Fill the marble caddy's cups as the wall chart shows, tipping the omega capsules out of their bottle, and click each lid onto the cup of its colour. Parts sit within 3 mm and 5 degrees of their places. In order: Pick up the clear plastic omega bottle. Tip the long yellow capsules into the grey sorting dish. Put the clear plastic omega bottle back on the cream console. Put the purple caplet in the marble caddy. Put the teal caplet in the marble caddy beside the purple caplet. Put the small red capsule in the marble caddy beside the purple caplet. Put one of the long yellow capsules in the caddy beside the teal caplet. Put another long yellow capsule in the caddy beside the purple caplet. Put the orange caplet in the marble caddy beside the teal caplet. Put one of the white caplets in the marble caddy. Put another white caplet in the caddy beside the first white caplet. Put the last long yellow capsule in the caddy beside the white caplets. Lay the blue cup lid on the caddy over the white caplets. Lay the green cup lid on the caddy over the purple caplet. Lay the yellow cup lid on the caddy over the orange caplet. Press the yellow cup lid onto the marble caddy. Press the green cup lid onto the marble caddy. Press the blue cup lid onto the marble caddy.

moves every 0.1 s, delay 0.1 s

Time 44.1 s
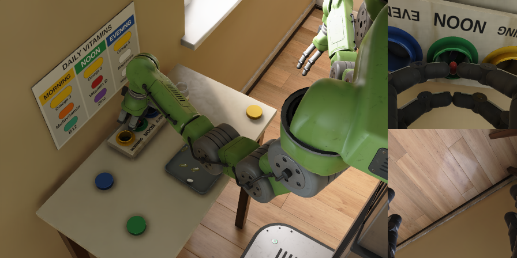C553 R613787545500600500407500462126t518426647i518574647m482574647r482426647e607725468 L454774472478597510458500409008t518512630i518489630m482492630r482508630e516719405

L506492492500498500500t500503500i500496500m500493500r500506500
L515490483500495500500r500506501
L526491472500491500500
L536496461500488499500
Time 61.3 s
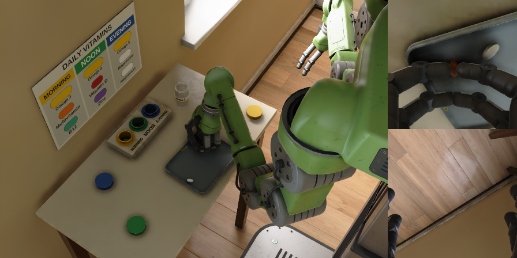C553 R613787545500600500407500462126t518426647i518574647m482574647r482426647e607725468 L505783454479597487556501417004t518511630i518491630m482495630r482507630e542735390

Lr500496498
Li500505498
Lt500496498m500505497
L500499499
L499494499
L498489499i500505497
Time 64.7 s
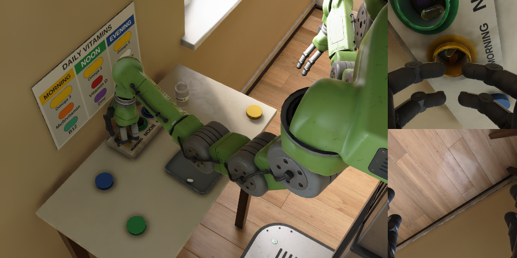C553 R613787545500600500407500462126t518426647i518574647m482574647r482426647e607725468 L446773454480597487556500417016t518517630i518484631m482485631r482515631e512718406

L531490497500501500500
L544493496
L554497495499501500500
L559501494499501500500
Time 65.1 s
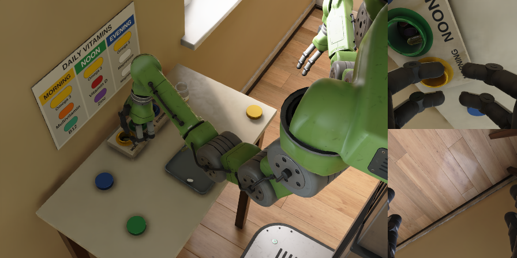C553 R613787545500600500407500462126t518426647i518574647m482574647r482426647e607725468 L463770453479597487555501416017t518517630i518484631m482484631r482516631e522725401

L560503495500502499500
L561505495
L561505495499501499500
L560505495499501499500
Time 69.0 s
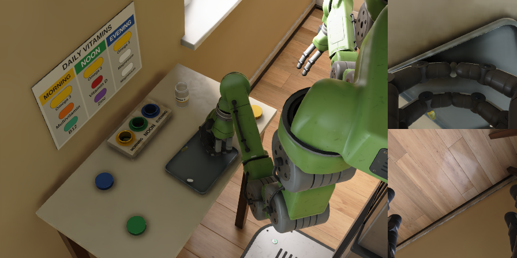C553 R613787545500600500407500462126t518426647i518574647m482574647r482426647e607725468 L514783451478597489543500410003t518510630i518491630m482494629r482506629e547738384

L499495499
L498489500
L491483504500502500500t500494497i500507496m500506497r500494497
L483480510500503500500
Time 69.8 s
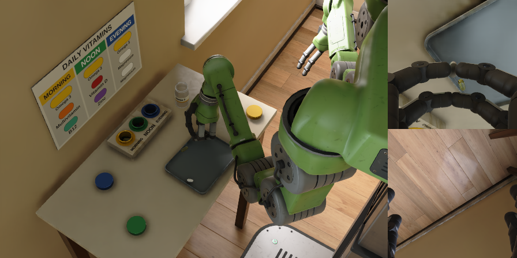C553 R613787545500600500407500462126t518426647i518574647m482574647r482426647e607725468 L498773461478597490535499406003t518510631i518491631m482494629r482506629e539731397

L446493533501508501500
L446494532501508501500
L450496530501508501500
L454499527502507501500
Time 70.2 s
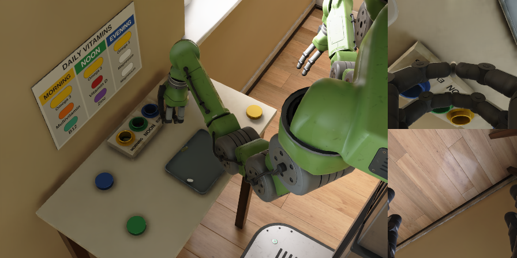C553 R613787545500600500407500462126t518426647i518574647m482574647r482426647e607725468 L476771474477597493525498403003t518510631i518491631m482494629r482506629e526721411

L463503522502506501500
L472506517501504500500
L483509510501503500500
L492510505
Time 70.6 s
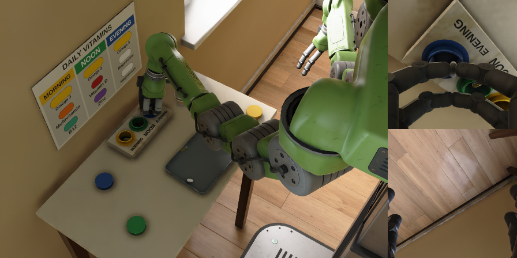C553 R613787545500600500407500462126t518426647i518574647m482574647r482426647e607725468 L463773482477597494519499402003t518510631i518491631m482494629r482506629e519713418

hold
L500502499
hold
hold
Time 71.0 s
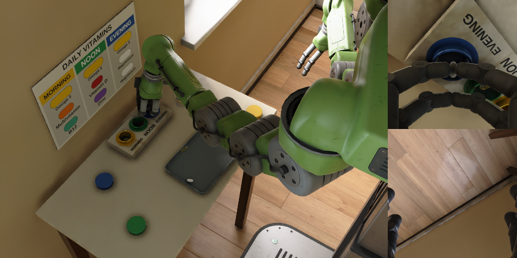C553 R613786545500600500407500462126t518426647i518574647m482574647r482426647e607725468 L462776483477597495518500402003t518510631i518491631m482494629r482506629e517711419

L501499499t500496498i500506497m500505498r500496498
L501498499t500499499i500502499m500502499r500498499
Lt500501500i500499500m500499500r500501500
L500497498t500502500i500498500
L500497498t500503500i500497500m500498500r500502500
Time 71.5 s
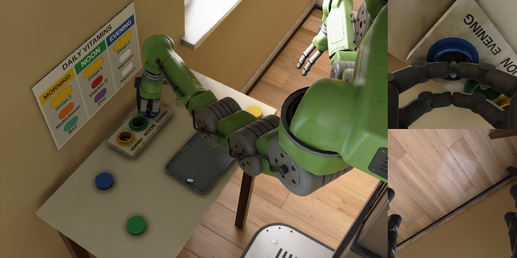C553 R613787545500600500407500462126t518426647i518574647m482574647r482426647e607725468 L462775483477597495518500402004t518511631i518490631m482493630r482507630e517711419

L500496498t500504500i500495500m500494500r500506500
L502495497
L504493494500501500500m500495501r500505501
L509490484500503500500i500499500m500497501r500503501
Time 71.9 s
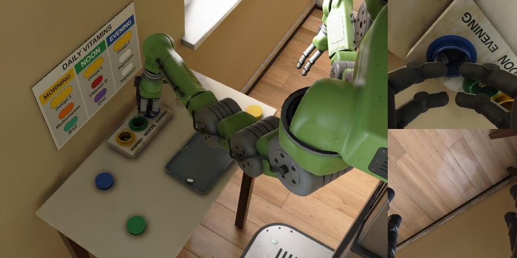C553 R613787545500600500407500462126t518426647i518574647m482574647r482426647e607725468 L463773482476597496517500402013t518514631i518486631m482488630r482513630e518712418

L514489472500504500500
L520493460500505500500
L524497452500507500500
L527501447500508500500
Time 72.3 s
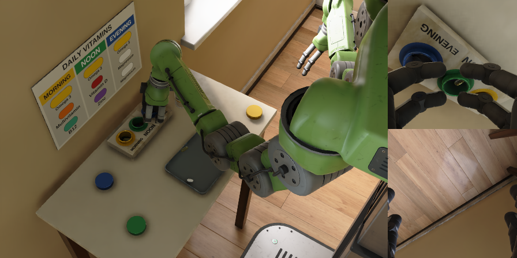C553 R613787545500600500407500462126t518426647i518574647m482574647r482426647e607725468 L470770468476597498510501400013t518515631i518486631m482486631r482514630e526725404

L528503446499508500500
L528505446499508499500
L528505446499508499500
L528506446499508500500
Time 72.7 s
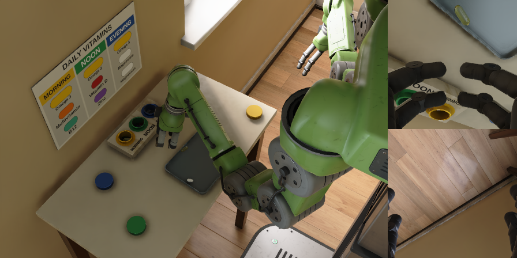C553 R613787545500600500407500462126t518426647i518574647m482574647r482426647e607725468 L482772446476597502498501400013t518515631i518486631m482486631r482514630e538735384

L527507447499507500500
L524508453499506500500
L520510461499506500500
L513513473499504500500
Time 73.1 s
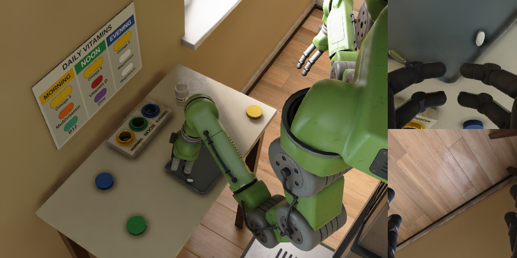C553 R613786545500600500407500462126t518426647i518574647m482574647r482426647e607725468 L492775427476597504488501401013t518515631i518486631m482486631r482514630e550739365

L507514484499502500500
L503509493
hold
hold
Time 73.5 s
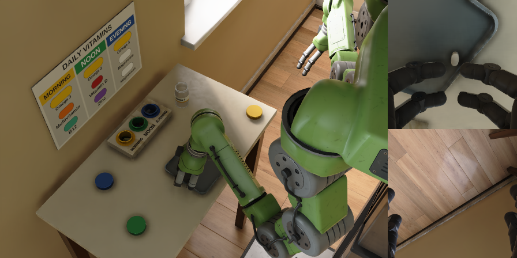C553 R613787545500600500407500462126t518426647i518574647m482574647r482426647e607725468 L494779423476597503486500401013t518515631i518486631m482486631r482514630e553740361

L501500499
L501500499499500500500
L501502499494499500500
L501505500490499501500
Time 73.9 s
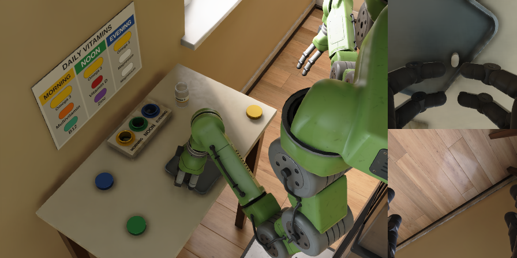C553 R613786545500600500407500462126t518426647i518574647m482574647r482426647e607725468 L494779423476597500487497401013t518515631i518486631m482486631r482514630e552740363

L501508501490499501500
L500508501494499501500
L500506499497500501500
L500504499
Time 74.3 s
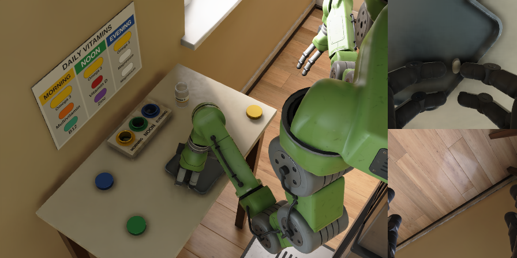C553 R613787545500600500407500462126t518426647i518574647m482574647r482426647e607725468 L494782423474596490488486402013t518515631i518486631m482486631r482514630e550740366

L501501501
L501501503
L501501505503500499500
L501501505505500499500
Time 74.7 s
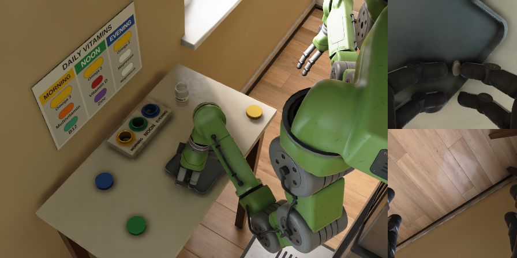C553 R613786545500600500407500462126t518426647i518574647m482574647r482426647e607725468 L494783425475596491487487402012t518515631i518487630m482486631r482514630e549740367

L501501504509501499500
L501500504511501499500i500497502
L501499502508501499500
Li500498501
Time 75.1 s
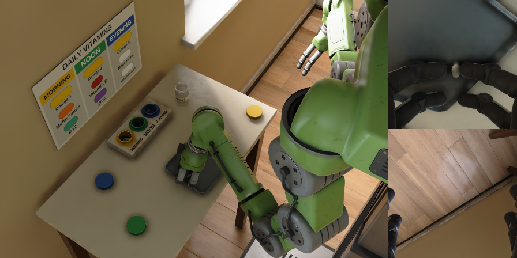C553 R613787545500600500407500462126t518426647i518574647m482574647r482426647e607725468 L495783427476597502486499401013t518515631i518486631m482486631r482514630e551741364

Lt500499500i500501500
Li500501500
Lt500497500i500503499m500503500r500497500
Lt500495500i500506500m500505500r500495500
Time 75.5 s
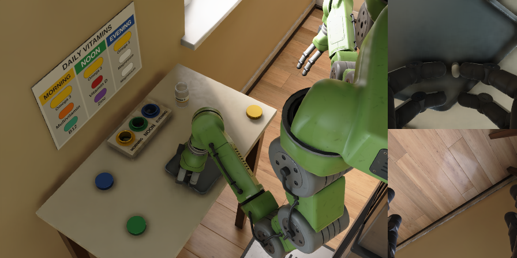C553 R613787545500600500407500462126t518426647i518574647m482574647r482426647e607725468 L495783428476597503486500401011t518513630i518486631m482486631r482514630e551741363

Lm500505500
Lt500496500i500505500m500505500r500495500
Lt500501500i500500499m500505500r500495500
Li500500499m500505500r500495500
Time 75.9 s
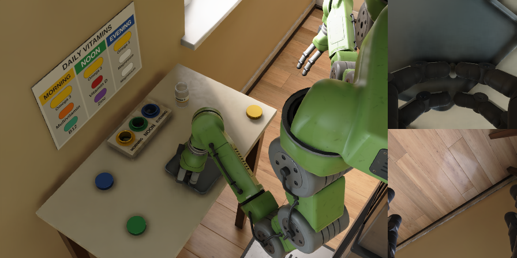C553 R613786545500600500407500462126t518426647i518574647m482574647r482426647e607725468 L495783428476597503486500401004t518510631i518490631m482492631r482508631e551741363

Lt500499498i500504498m500502498r500499498
Lt500496498i500507497m500504496r500496497
hold
Lm500504497
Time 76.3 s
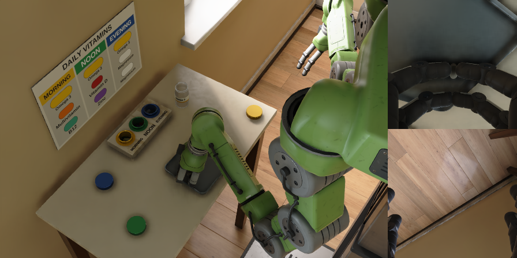C553 R613787545500600500407500462126t518426647i518574647m482574647r482426647e607725468 L495783428476597503486500401003t518510630i518491630m482494629r482507630e551741363

Lt500495498i500507497m500505498r500495498
Li500508496m500506497r500494497
Lt500494497i500509495m500507496r500494496
hold
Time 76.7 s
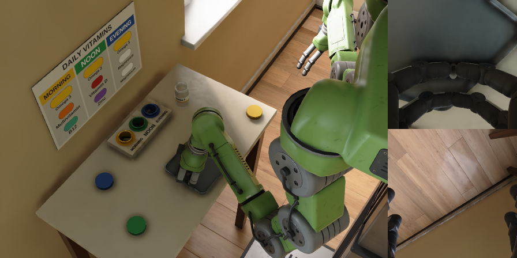C553 R613787545500600500407500462126t518426647i518574647m482574647r482426647e607725468 L495783428476597503486500401003t518510631i518491631m482494630r482506630e551741363

L500495499
L499489501
L494483509
L489480519
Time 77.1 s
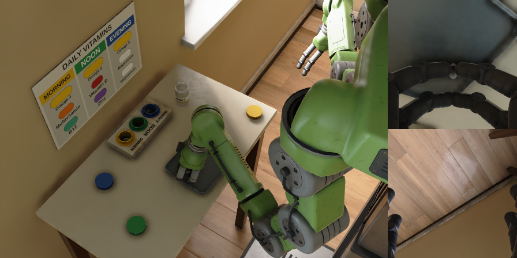C553 R613786545500600500407500462126t518426647i518574647m482574647r482426647e607725468 L494779429476597503486500401003t518510631i518491631m482494629r482506629e550740366

L482481532
L476486542
L471490550
L469493554
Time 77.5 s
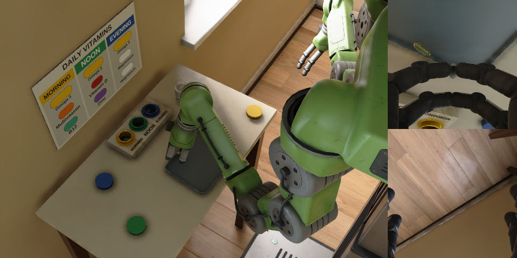C553 R613786545500600500407500462126t518426647i518574647m482574647r482426647e607725468 L484773446476597503486499401003t518510631i518491631m482494629r482506629e539736382

L467494557
L468494556
L470495553
L472498549
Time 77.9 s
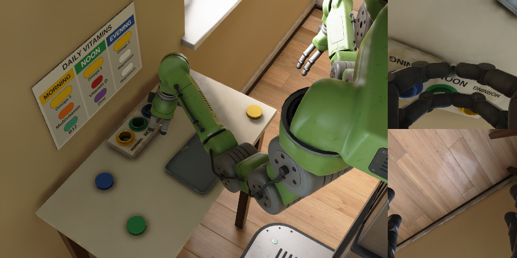C553 R613787545500600500407500462126t518426647i518574647m482574647r482426647e607725468 L471771469477597502486499401003t518510631i518491631m482494629r482506629e526725404

L477503540
L483507531
L490510519
L495510508
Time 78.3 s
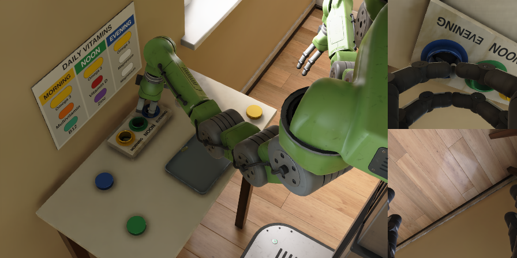C553 R613787545500600500407500462126t518426647i518574647m482574647r482426647e607725468 L463773483477597502486499401003t518510631i518491631m482494629r482506629e518714416

L499508501
hold
hold
hold
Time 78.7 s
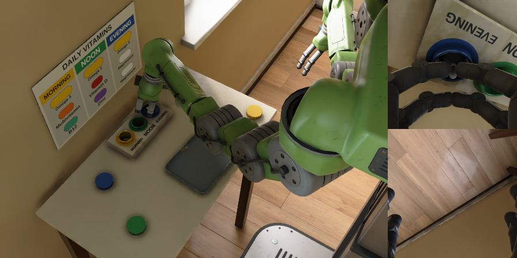C553 R613786545500600500407500462126t518426647i518574647m482574647r482426647e607725468 L462776484476597503486500401003t518510631i518491631m482494629r482506629e518714416

L500499499t500496497i500508495m500505497r500495497
L500498499t500499499i500503499m500502499r500498499
L500497499t500501500i500499500m500499500r500501500
Lt500501500i500498500
L500497498t500502500i500497500m500498500r500502500
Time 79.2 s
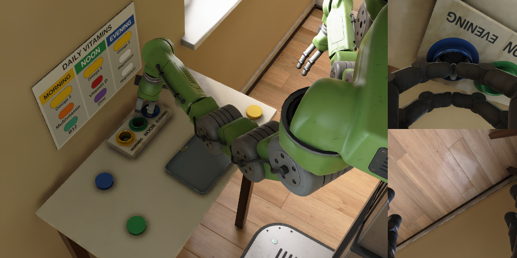C553 R613787545500600500407500462126t518426647i518574647m482574647r482426647e607725468 L462775484476597503486500401003t518510631i518491631m482493630r482507630e518714416

L501496498t500505500i500495500m500494500r500506500
L502494496501499500500t500503500m500493501
L505492493501496499500r500505501
L512491482501490498500
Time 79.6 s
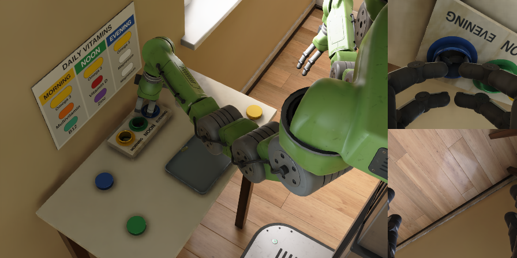C553 R613787545500600500407500462126t518426647i518574647m482574647r482426647e607725468 L463773484476597504487501401012t518514631i518486631m482488630r482512630e519715415

L520491472501483497500
L529497460502476495500
L534501453502471494500
L537506448501468494500
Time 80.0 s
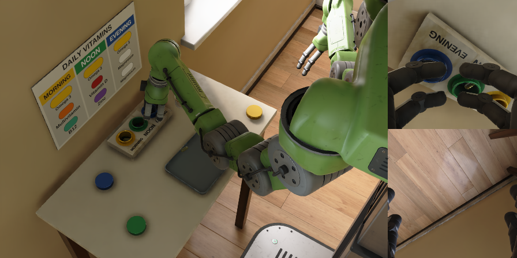C553 R613787545500600500407500462126t518426647i518574647m482574647r482426647e607725468 L472771471481598501514504401012t518514631i518486631m482486631r482514630e526725404

L537508449500468494500
L534511454499470494500
L528513461499475495500
L519515473499483497500
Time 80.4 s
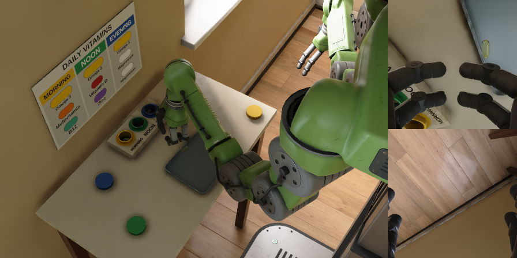C553 R613786545500600500407500462126t518426647i518574647m482574647r482426647e607725468 L487775452489599496554502416012t518514631i518486631m482486631r482514630e534734390

L512515483499490498500
L506510492499495499500
hold
hold
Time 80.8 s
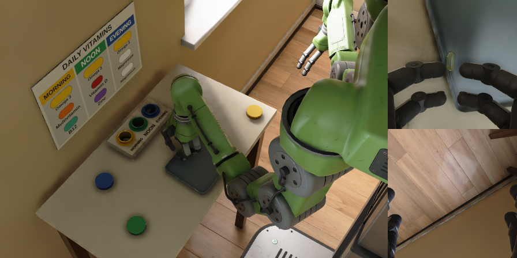C553 R613787545500600500407500462126t518426647i518574647m482574647r482426647e607725468 L491780446492599494565500424012t518514631i518486631m482486631r482514630e536736387

hold
L500502497504500504500
L500505496508501507500
L501507497508501506500
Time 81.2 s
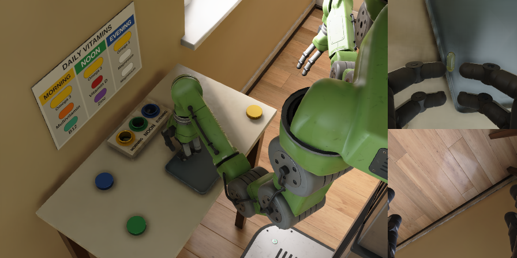C553 R613787545500600500407500462126t518426647i518574647m482574647r482426647e607725468 L491780445489599497565505424012t518514631i518486631m482486631r482514630e539738383

L501507498506500504500
hold
L500502499501500501500
L502501497
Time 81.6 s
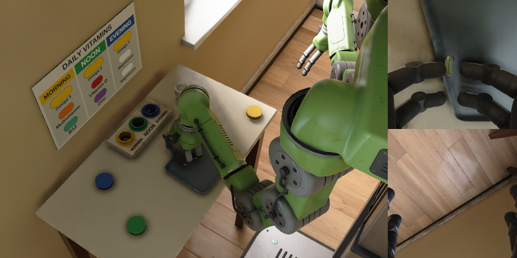C553 R613786545500600500407500462126t518426647i518574647m482574647r482426647e607725468 L491783445484599504564514424012t518514631i518486630m482486631r482514630e541740380

L504501494
L504502493
L504503493
L504502493
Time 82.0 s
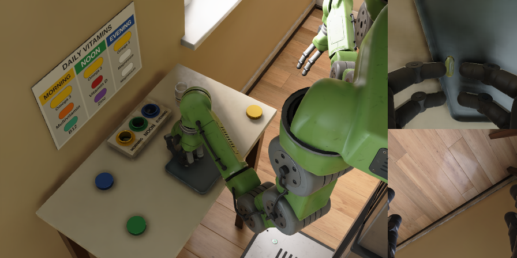C553 R613787545500600500407500462126t518426647i518574647m482574647r482426647e607725468 L492783444483599504564514424012t518514631i518486630m482486631r482514630e542740378

L505501493i500499501
L505501493498500499500i500500501
L504501494496500497500t500502501
L504500494493500494500
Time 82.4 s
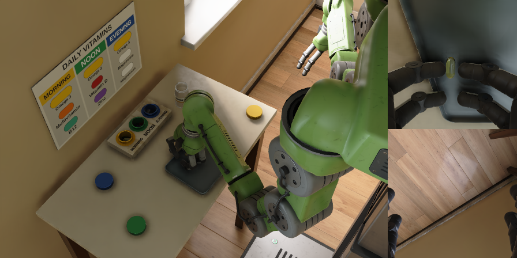C553 R613787545500600500407500462126t518426647i518574647m482574647r482426647e607725468 L494784441484599502564512424011t518513629i518485631m482486631r482514630e543740377

L503500495491499493500i500500499
L502499497494499495500
hold
hold
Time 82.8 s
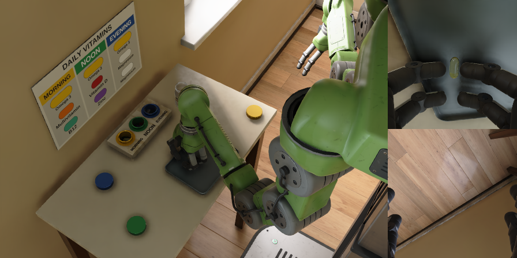C553 R613787545500600500407500462126t518426647i518574647m482574647r482426647e607725468 L495783440492599493565500424014t518515631i518485630m482486631r482514630e540739381

Li500501500
Lt500497500i500502500m500503500r500497500
Lt500495500i500504500m500505500r500495500
Lt500495500i500504501m500505500
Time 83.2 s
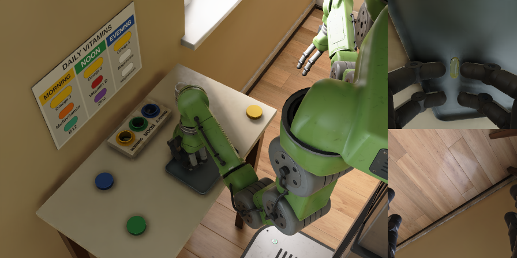C553 R613786545500600500407500462126t518426647i518574647m482574647r482426647e607725468 L495783440492599493565500424011t518513631i518486630m482487631r482513631e540739380

Lt500496500i500504501m500505500r500495500
Lt500501500i500500501m500505500r500495500
L500500498i500499500m500505500r500495500
Lt500499498i500504498m500502498r500498498
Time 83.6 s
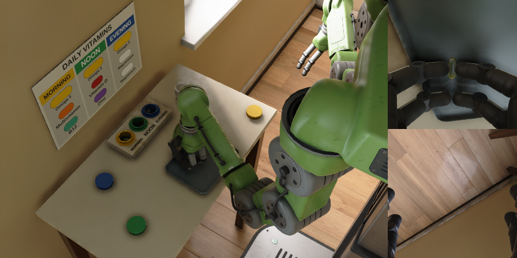C553 R613787545500600500407500462126t518426647i518574647m482574647r482426647e607725468 L495783440492599493565500424006t518510631i518489631m482492631r482508631e540739381

Lt500495497i500507496m500505496r500495496
Lt500493497i500510495m500508494r500493494
Lt500494497m500507495
Li500509496m500507496r500493496
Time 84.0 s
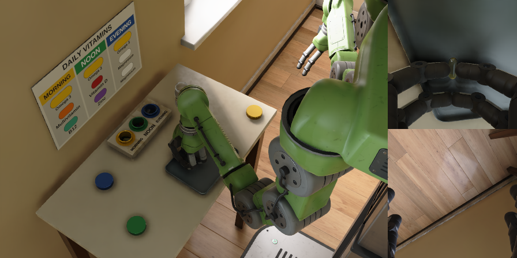C553 R613786545500600500407500462126t518426647i518574647m482574647r482426647e607725468 L495784440492599493565500424004t518509630i518490630m482494629r482506629e540739380

Li500510495
hold
hold
L500495499
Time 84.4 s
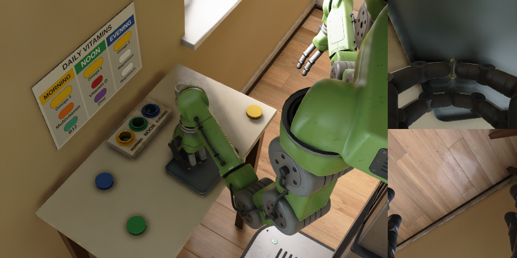C553 R613787545500600500407500462126t518426647i518574647m482574647r482426647e607725468 L495784440492599493565500424003t518510630i518490630m482494629r482506629e540739380

L499490501500501500500
L495485506500503501500
L491482512500505501500
L483481521500507502500
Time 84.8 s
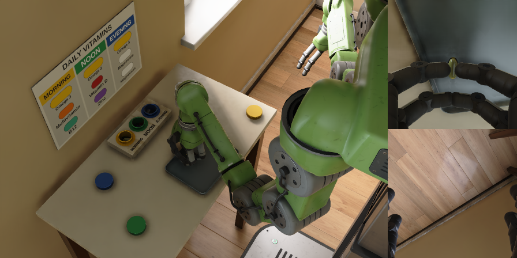C553 R613786545500600500407500462126t518426647i518574647m482574647r482426647e607725468 L493778443491599493562500422003t518510630i518490630m482494629r482506629e538737384

L477484530499510503500
L471488538499514503500
L467490543499516504500
L465492545499516504500
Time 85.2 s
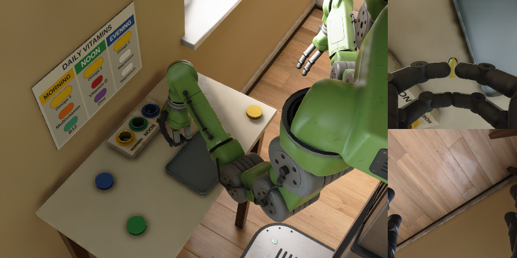C553 R613787545500600500407500462126t518426647i518574647m482574647r482426647e607725468 L483773455487599493549501413003t518510630i518490630m482494629r482506629e532732394

L466494545499516504500
L468496542499515504500
L471498536500514505500
L477502529500511504500
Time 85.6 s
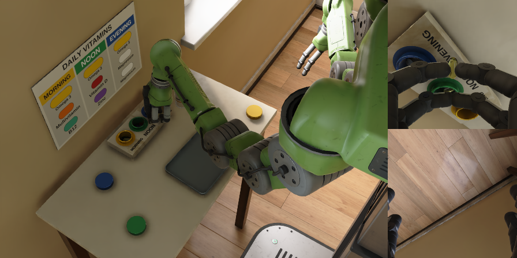C553 R613787545500600500407500462126t518426647i518574647m482574647r482426647e607725468 L468771476479598494527500404003t518510630i518490630m482494629r482506629e521718414

L483507522500509503500
L489510513
L495510505501503501500
L499506500
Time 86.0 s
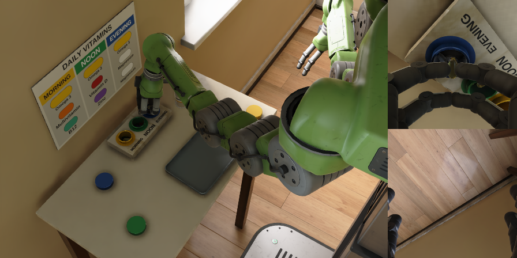C553 R613787545500600500407500462126t518426647i518574647m482574647r482426647e607725468 L462775483477597495519499402003t518510630i518490630m482494629r482506629e517711419

L501502499
hold
hold
L500499499t500496498i500507496m500506497r500494497
